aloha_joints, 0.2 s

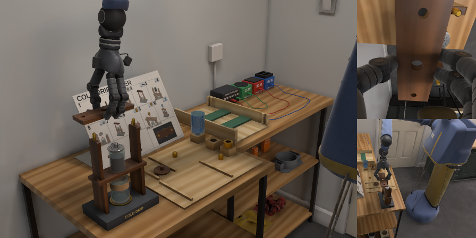R joints 102 2 -103 82 -67 14 -3, 779 260 1100, 2 21 -98, -100 7 0, 52, tips 0 -37 176, 15 38 178, -15 37 178. Torso joints 807. Camera -163 981 1560, 62 -68 -39, -75 -66 -2
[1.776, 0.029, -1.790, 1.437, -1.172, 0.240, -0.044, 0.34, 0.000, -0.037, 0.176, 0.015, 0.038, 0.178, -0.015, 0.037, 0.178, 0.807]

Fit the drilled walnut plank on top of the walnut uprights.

[1.773, 0.030, -1.785, 1.451, -1.172, 0.235, -0.032, 0.24, 0.000, -0.013, 0.169, 0.015, 0.017, 0.173, -0.015, 0.016, 0.173, 0.807]
